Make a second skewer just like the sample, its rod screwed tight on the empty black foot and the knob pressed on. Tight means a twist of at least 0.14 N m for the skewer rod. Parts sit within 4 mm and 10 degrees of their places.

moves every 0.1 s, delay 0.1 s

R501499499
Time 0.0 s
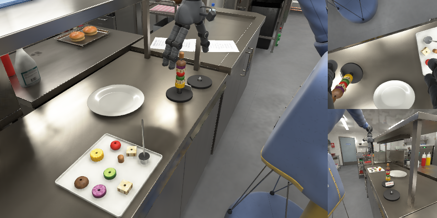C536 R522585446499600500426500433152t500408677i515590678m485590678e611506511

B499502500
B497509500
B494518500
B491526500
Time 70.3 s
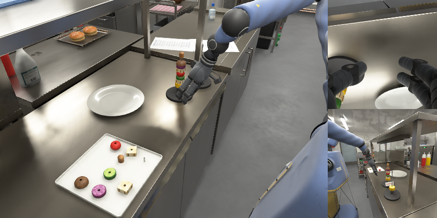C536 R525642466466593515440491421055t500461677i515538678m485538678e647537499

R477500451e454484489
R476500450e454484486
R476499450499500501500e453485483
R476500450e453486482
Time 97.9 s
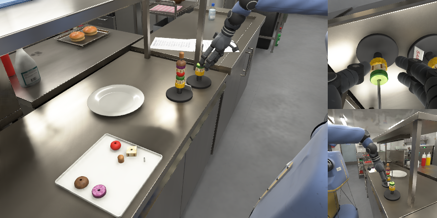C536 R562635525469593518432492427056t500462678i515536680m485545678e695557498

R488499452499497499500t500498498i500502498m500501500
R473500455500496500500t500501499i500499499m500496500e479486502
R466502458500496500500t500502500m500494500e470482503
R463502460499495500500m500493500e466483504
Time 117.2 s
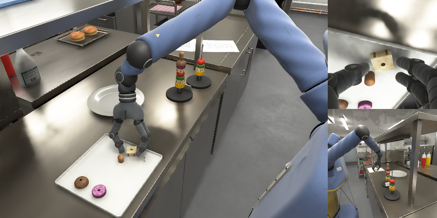C536 R471661410502593463597489477045t500466678i515533679m485535678e570543480

Rt500503501i500498501
Rt500503501i500498501
Rt500503501i500497501
Rt500504500i500497500
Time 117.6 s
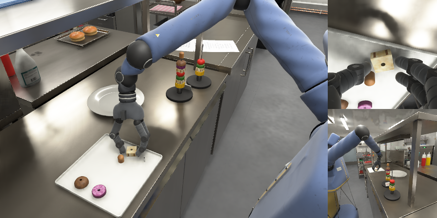C536 R471661410502593463597489477040t500470679i515530681m485535678e570543480

Rt500505500i500496500
Rt500506500i500495500
Rt500505500i500496500
R500498499t500506499i500495499
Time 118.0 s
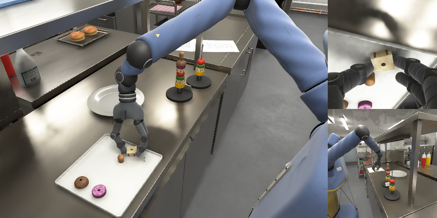C536 R471661410502593463597489477034t500475679i515528681m485535678e570542480

R500489499t500506499i500494499
R502477501500501500500
R508468510500505500500
R516466520500510500500e534487512
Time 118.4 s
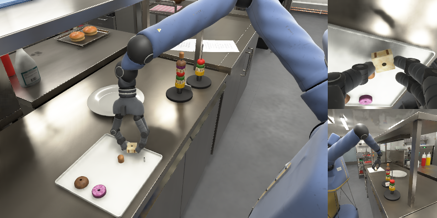C536 R472653412500593463596489474033t500476679i515529682m485535678e575539481

R523469529500514500500i500493498
R526472535500517500500
R528476537500518499500
R528476538500518499500e552497519
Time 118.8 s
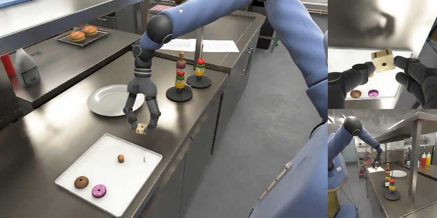C536 R485639429490593464585489449033t500476679i515528681m485535678e597536490

R527476537500518499500e552497515
R528475537501519499500e552498513
R528475537501519499500e551499511
R528475536500518499500e550499509
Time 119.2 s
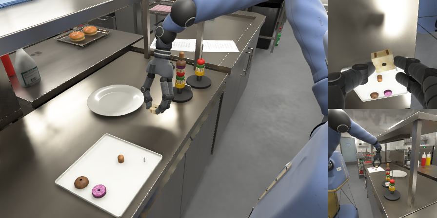C536 R497629445480593468567489427033t500476679i515528681m485535678e621535496

R528475536500518499500e549500507
R528475537501518499500e547501504
R527475537501518499500e545501502
R527475537501519499500e544501500
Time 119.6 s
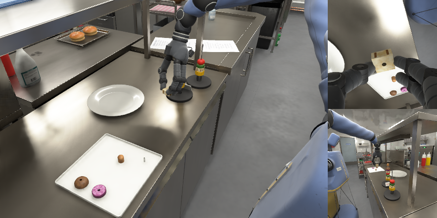C536 R509619462472593474545489411033t500476679i515528681m485535678e642535498

R527475536501519499500e542501499
R527475536501518499500e539501497
R527475537501518499500e537501496
R526476537501519499500e534501496
